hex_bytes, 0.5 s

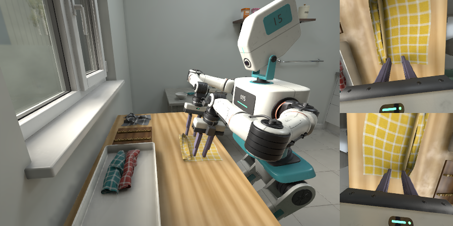R 110 457 912, -20 97 -11, -97 -21 -10, 35. L 127 457 709, -22 97 7, 97 21 10, 35. Base. Camera 485, -1 34 94, 100 1 0

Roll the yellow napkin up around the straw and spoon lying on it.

81E6726C3969804823B9F81B98F6C268D8047DDB9C800800800
